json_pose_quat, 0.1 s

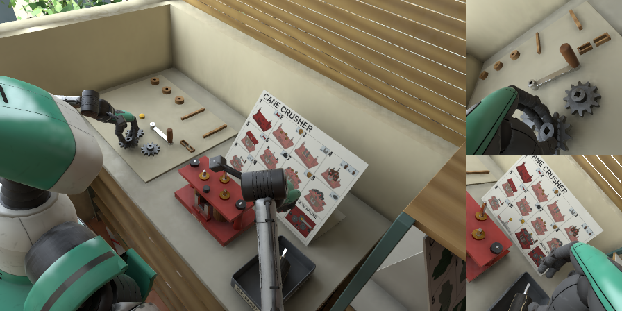R 429 -285 258, -1 0 -100, 98 18 -1, 44, tips 15 17 124, 23 76 126, 6 77 126, -10 40 66, -21 39 59. L 476 331 55, -1 -1 -100, -98 -17 1, 18, tips 15 -31 124, 24 -63 125, 6 -64 124, -10 -43 57, -22 -41 52. Base. Camera 9 -489 846, 59 44 -68, 66 -74 9
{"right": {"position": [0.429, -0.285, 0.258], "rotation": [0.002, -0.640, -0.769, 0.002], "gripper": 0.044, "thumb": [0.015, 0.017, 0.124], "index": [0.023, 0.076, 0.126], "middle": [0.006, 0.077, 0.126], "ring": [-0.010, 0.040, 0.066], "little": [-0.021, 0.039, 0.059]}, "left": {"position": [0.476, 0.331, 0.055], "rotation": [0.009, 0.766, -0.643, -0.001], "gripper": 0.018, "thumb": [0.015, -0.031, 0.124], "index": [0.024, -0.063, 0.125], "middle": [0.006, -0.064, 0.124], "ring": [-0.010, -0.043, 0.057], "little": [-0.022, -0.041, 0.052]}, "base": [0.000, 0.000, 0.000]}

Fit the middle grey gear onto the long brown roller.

{"right": {"gripper": 0.045, "thumb": [0.015, 0.016, 0.124]}, "left": {"position": [0.475, 0.331, 0.062], "gripper": 0.003, "thumb": [0.017, -0.048, 0.118], "index": [0.022, -0.052, 0.122], "middle": [0.006, -0.056, 0.122], "little": [-0.022, -0.042, 0.052]}}
